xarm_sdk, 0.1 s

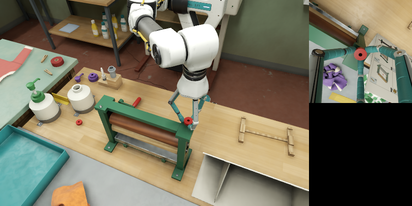R 630 168 265, 0 0 -100, -9 100 0, 24, tips 0 -18 199, 16 9 199, -15 9 199. Base. Camera 1041 282 830, -58 -33 -75, -45 89 -5
arm.set_servo_cartesian([630.4, 167.7, 265.5, -180.0, 0.2, -174.7])
arm.set_gripper_position(114)
arm.move_thumb(0.0, -18.3, 199.0)
arm.move_index(16.0, 8.8, 198.7)
arm.move_middle(-15.3, 9.4, 198.7)
base.move(0.0, 0.0, 0.0)

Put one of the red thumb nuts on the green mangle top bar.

arm.set_servo_cartesian([630.7, 169.0, 265.6, -180.5, 0.0, -199.2])
arm.set_gripper_position(39)
arm.move_thumb(0.0, -3.5, 194.5)
arm.move_index(-4.2, -0.8, 190.8)
arm.move_middle(3.5, -3.0, 190.8)
base.move(0.0, -0.1, 0.0)
